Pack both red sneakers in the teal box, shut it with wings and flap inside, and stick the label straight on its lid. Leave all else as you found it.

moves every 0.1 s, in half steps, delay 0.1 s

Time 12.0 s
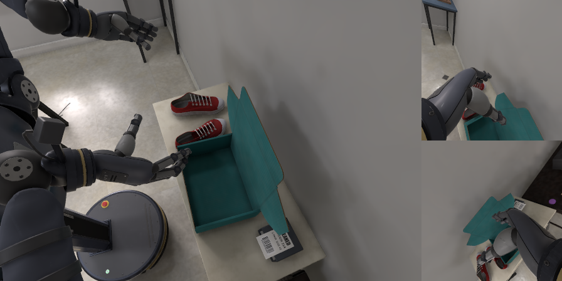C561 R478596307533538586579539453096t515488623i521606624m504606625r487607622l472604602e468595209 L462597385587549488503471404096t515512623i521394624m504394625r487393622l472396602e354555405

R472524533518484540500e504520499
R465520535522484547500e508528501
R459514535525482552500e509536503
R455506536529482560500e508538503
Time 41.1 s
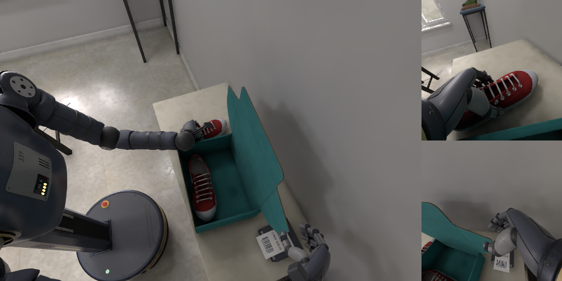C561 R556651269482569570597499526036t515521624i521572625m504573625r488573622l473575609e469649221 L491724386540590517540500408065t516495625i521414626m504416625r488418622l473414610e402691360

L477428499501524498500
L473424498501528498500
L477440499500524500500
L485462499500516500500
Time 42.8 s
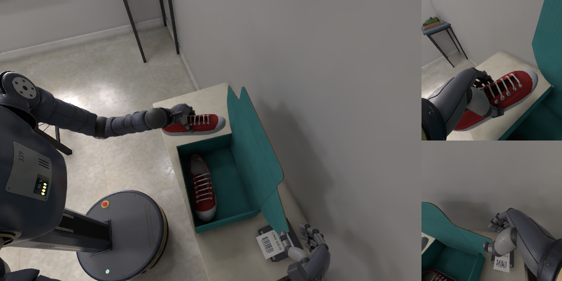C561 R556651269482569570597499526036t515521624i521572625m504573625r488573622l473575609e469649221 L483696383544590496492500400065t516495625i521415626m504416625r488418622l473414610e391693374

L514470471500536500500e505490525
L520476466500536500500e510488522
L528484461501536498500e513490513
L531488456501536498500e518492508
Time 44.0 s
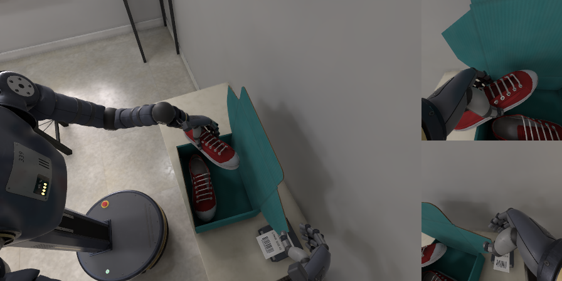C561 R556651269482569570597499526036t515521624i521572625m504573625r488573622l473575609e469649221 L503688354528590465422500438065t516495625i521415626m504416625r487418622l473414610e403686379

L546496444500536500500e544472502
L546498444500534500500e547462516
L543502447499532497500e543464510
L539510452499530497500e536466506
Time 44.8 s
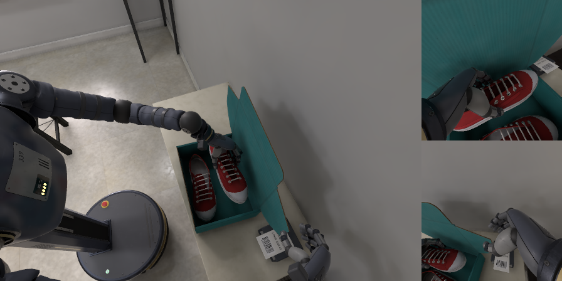C561 R557651269482569570597499526036t515521624i521572625m504573625r488573622l473575609e469649221 L519694333510590457402501480065t516495625i521415626m504416625r487418622l473414610e419674380

L500584500500500500500
L498582499
L498576499
L498566499
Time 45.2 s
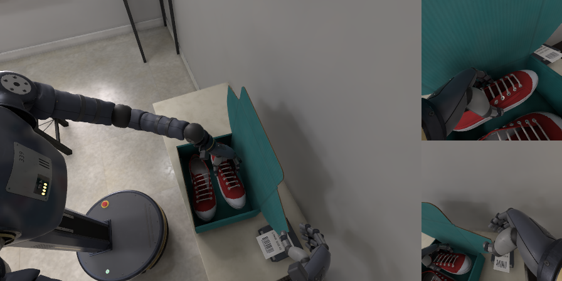C561 R556651269482569570597499526036t515521624i521572625m504573625r488573622l473575609e469649221 L519712332509590456402500481065t516495625i521415626m504416625r487418622l473414610e416679377

L500550500
L500534500
L500518500
L498510499t500478499i500514499m500507499
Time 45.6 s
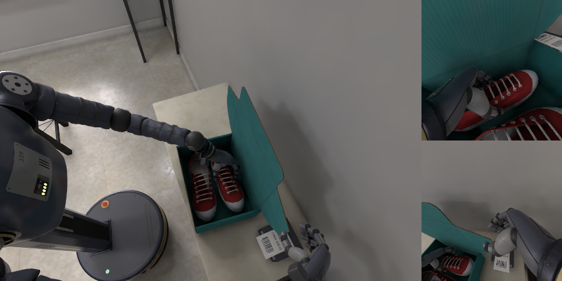C561 R557651269482569570597499526036t515521624i521572625m504573625r488573622l473575609e469649221 L520724332509590456402501481065t516495625i521415626m504416625r487418622l473414610e415681374

Lt500493500i500505500m500502500r500501500
Lt500501500i500499500m500499500r500499500l500499500
Lt500502500i500498500m500498500r500498500l500498500
Lt501502501i500497500m500497500r500496500
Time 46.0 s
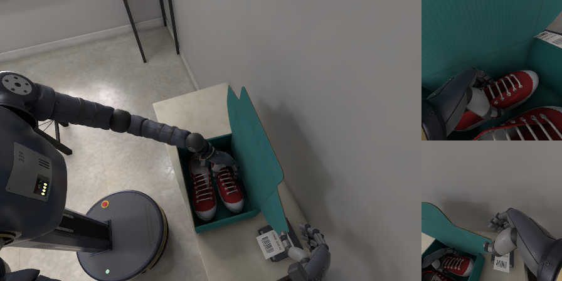C561 R556651269482569570597499526036t515521624i521572625m504573625r488573622l473575609e469649221 L519725331509589456402501481068t515498625i521414626m504415625r487418622l473414610e414681374

L499500502t501502501i500496500m500496500r500496500l500497499
Lt500506500i500492500m500489500r500486500l500491496
Lt500507499i500493500m500491500r500488500l500490496
Lt499506499l500494498
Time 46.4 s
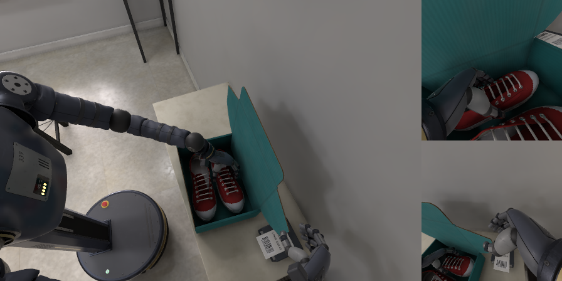C561 R556651269482569570597499526036t515521624i521572625m504573625r488573622l473575609e469649221 L519725332509589456402501481080t516503625i521408626m504408626r487410622l473409608e414681374

Lt499504499
Li500499500l499500500
hold
hold
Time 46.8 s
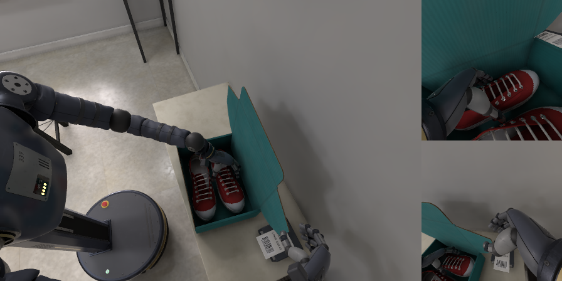C561 R556651269482569570597499526036t515521624i521572625m504573625r488573622l473575609e469649221 L519725332509590456402501481092t515510624i522403626m504403625r487402622l472402606e414681374

Lt500499500
L500498500
L500492500t500498501
L500482500t500497501
L499462502t500495501
L497442501t500496500
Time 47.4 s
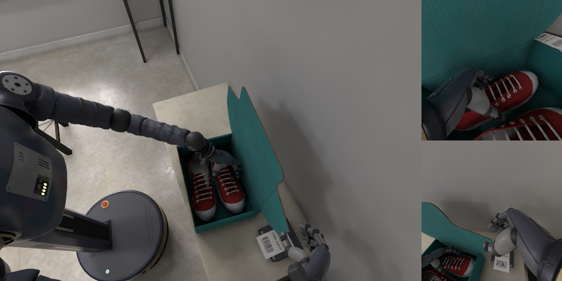C561 R556651269482569570597499526036t515521624i521572625m504573625r488573622l473575609e469649221 L519723332509590456402501481089t515507625i522403626m504403625r487402622l472402606e414681374

L493424508498500499500
L487414519t500499500i499502500m500502500r500502500e499484535
L480410534496498499500t500497501i499501500m500501500l500502501e494482544
L473414544494498498500t500489502i500504501m500503500r500504500l501504502
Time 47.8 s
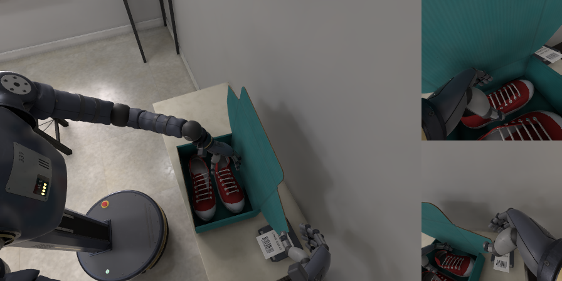C561 R556651269482569570597499526036t515521624i521572625m504573625r488573622l473575609e469649221 L518706335510589456402501480084t515504625i521404626m504404625r487403622l472402606e415679379

L470418553492498499500t500497500i500503500m500503500l500502501
L468420559492498499500t500501499i500502499m500505500r500504500l500503501
L471420562492498499500t500503499l500503501
L475420563492498499500t500500499i500502499m500505500r500504500
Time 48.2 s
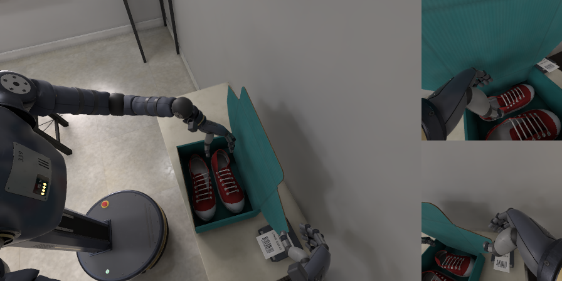C561 R556651269482569570597499526036t515521624i521572625m504573625r488573622l473575609e469649221 L511688346512586451402501478076t515499625i521407626m504408625r487408622l472406607e411676390

L479420565492498497500t500498500i500505500m500503500l500503501
L480422567492498497500t500497500i500506500m500504500r500505500l500504501
L486422569490498499500t500496500i500505500m500503500
L489422570490498499500t500493500i500505500m500505500r500505500l500505501
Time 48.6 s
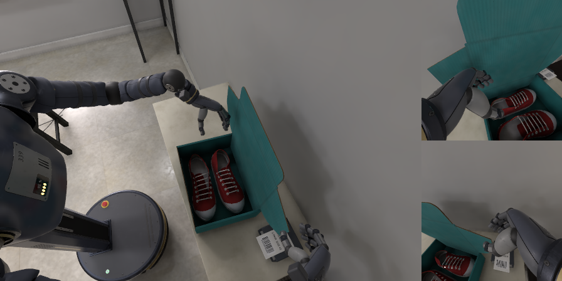C561 R556651269482569570597499526036t515521624i521572625m504573625r488573622l473575609e469649221 L507670360515583446403501476069t515497625i521413625m504413625r487413622l472411609e408670399

L496428575492498497500t500496500m500502500
L504432577492500497500t501487500i500509500m500505500r500505500l500505500
L514438580490500499500t500497500i500504500
L523446583488498498500t500497500i500505500m500505500r500505500l500504500
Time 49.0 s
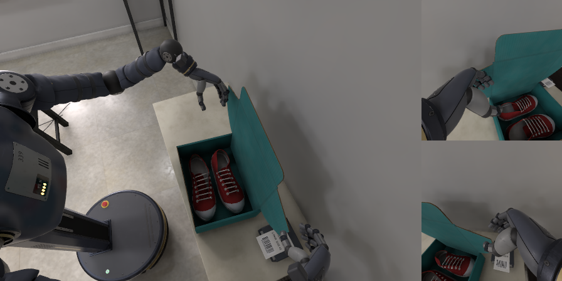C561 R556651269482569570597499526036t515521624i521572625m504573625r488573622l473575609e469649221 L507655377516579441403501475053t516487625i521421625m504418625r487418622l473417609e408663406

L534464583488498498500t499497500i500503500m500505500r500505500l500504500
L541482581489500496500t500493500i500505500m500505500r500505500l500505500
L544500569489500496500t500496500i500505500m500505500r500505500l500504500
L541514556491498497500t500495500m500504500l500504500
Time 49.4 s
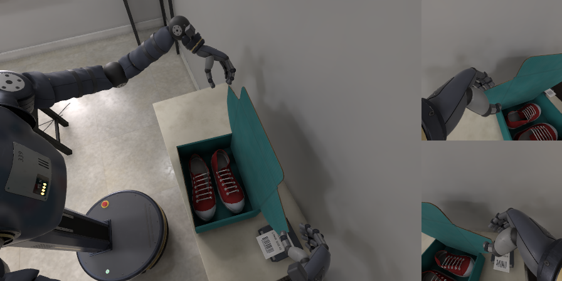C561 R556651269482569570597499526036t515521624i521572625m504573625r488573622l473575609e469649221 L514648394518573434403501475043t515483625i521425625m504424625r487424622l473422609e413655409

L530518537492498497500t500494499i500503500
L518514523t501487497i500506499m500503499
L508508509498500499500t500499500i500499500m500501500
Li500498500
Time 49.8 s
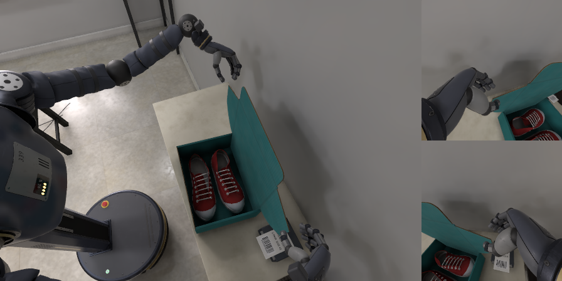C561 R556651269482569570597499526036t515521624i521572625m504573625r488573622l473575609e469649221 L520651401519569430403501475028t516473623i521431625m504428625r487427622l473425609e418651407

L500500500
hold
R499500502 L500500500
R497506508 L503506492
R495516515t500502500i500498500m500498500r500498500l500497500 L503514484t500498500i500502500m500502500r500503500l500502500
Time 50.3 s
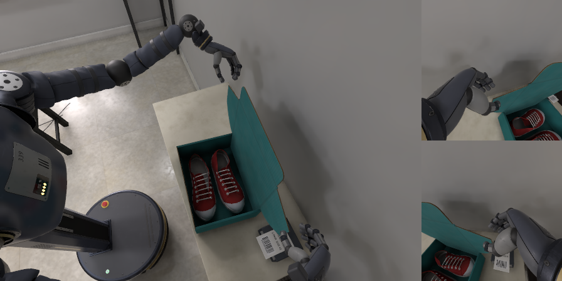C561 R556651269482569570597499526036t515521624i521572625m504573625r488573622l473575609e469649221 L520651401519569430403501474035t515478625i521428625m504428625r487427622l473425609e418651407

R493528527t500505500 L507528471t500495499i500501500
R490536537t500503500i500498500m500497500r500497500 L511538459t500496500i500502500m500503500r500503500l500503500
R489538541t500504500i500498500r500497500l500497500 L510540457t500496499m500501499r500503500l500504500
R489536539t501512497i500493499m500496499r500494500l500495500 L509538461500498500500t501489497i500505499m500503499r500505500l500505500
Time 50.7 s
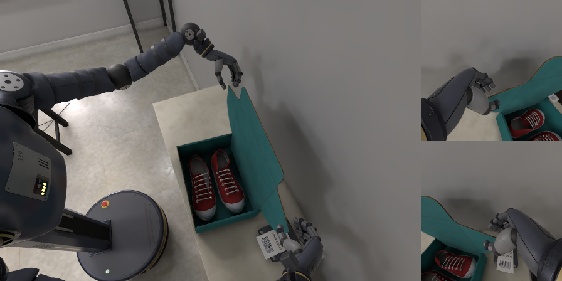C561 R555657274482569570597499526031t515525624i521570625m504570625r488571622l472572610e467654222 L522656395519569430403501474029t515474624i521429625m504430625r488430622l473427609e418655404

R492530531500502500500t500504500i500496500m500495500 L508532469t500497500i500504500m500505500l500504500
R492524525t500498500i500499500m500499500 L506524475500498500500m500504501
R494516517500502500500t500506499i500497500m500498500 L504516482i500502501r500501500
R497512509t500499501i500499500 L502510488500498500500t500494498i500503499m500501499
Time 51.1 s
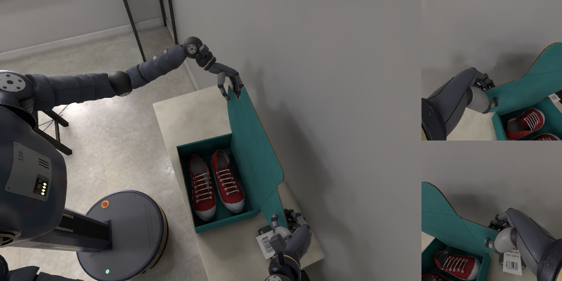C561 R553663281483569570597499525021t515530624i521566625m504566625r488565622l472568610e465659225 L524663388520569431404501473020t515470624i521434625m504435625r488434622l473432609e417659401

R499504504t500504499i500498499m500498499 Lt500501500i500501500m500501500
R499500502t499496501i500501500m500501500 Lt500502501
Ri500501501m500500501
Rt500500501i500499501m500497501r500496500l500495500 Lt500498501i500503501m500504500r500505500l500504500
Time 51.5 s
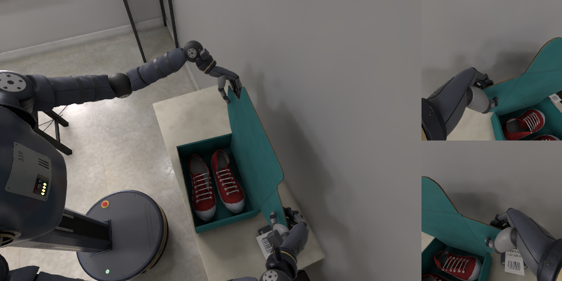C561 R553665283483569570597499524017t515532623i521564624m504565624r488565622l472568610e464660225 L524665387520569431404501472019t515470624i521435625m504436625r488435622l473432609e417661401

Rt500503500i500496500m500496500r500495500 Lt500495500i500504500m500505500l500505500
Rt500504500i500495500m500494500r500495500l500494500 Lt500494500i500506500m500505500r500506500l500505500
Rt500504500i500495500m500495500r500495500l500494500 Lt500494500i500506500m500505500r500506500l500505500
Ri500495500m500495500r500495500l500494500 Lt500495500i500506500m500505500r500506500l500505500
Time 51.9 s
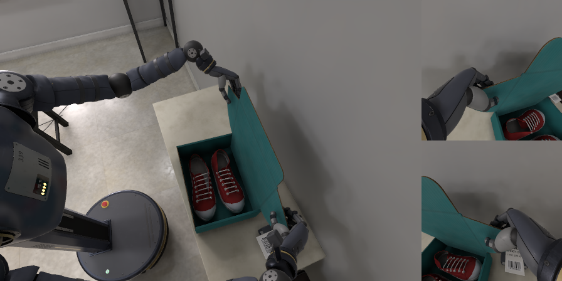C561 R553665283483569570597499524013t515533624i521561625m504561625r488560622l472562610e464660225 L524665387520569431404501472011t515466625i521439626m504440626r488440622l473437609e417660401

Rt500503500i500495500m500495500r500495500l500494500 Lt500495500i500506500m500506500r500506500l500505500
Rt500504500i500495500m500495500r500495500l500495500 Lt500495500i500506500m500506500r500505500l500505500
Ri500495500m500495500r500496500 Lt500498499i500502499m500501499r500506499l500507500
Rt500504500i500495500m500496500 Lt501486494i500507496m500502497r500503499
